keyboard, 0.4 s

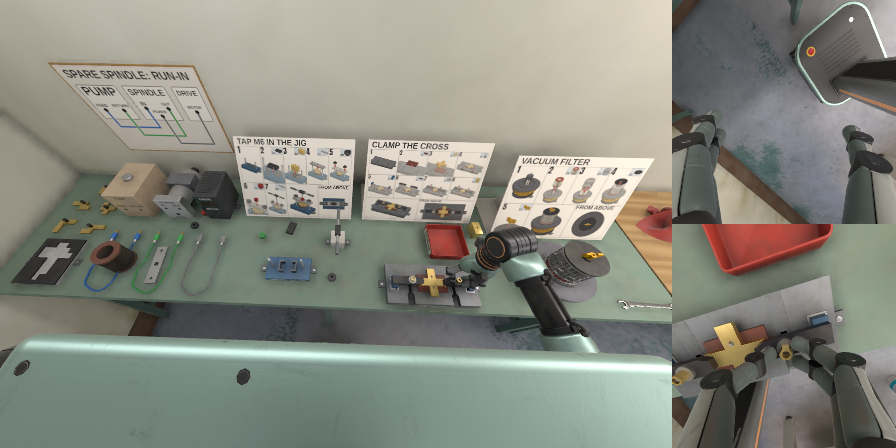R 377 669 225, 0 100 0, 96 0 -27, 16, tips 0 -17 146, 12 16 147, -12 16 147. L -328 777 -1, 0 100 0, 75 0 -67, 126, tips 0 75 145, 12 -74 147, -12 -74 147. Base. Camera 1609, 0 84 54, 100 0 0

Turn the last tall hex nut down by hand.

R> d1 s2 q47
